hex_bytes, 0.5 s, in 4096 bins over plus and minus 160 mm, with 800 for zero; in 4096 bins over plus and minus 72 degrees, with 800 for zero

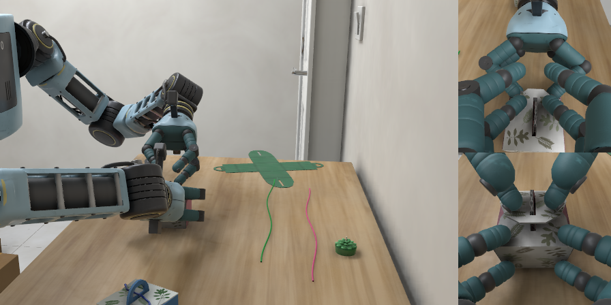R -105 349 870, 6 45 89, 100 0 -7, 36, tips 19 -26 110, 19 26 110, -19 26 110, -19 -26 110. L -104 289 880, -4 50 -87, -100 0 4, 16, tips 19 16 131, 19 -16 131, -19 -16 131, -19 16 131. Base. Camera 1237, 0 27 96, 100 -1 0

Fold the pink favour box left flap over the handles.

800800800800800800AD080080080080080080080080080080080080078B807888800800800DBD80080080080080080080080080080080C804800800800
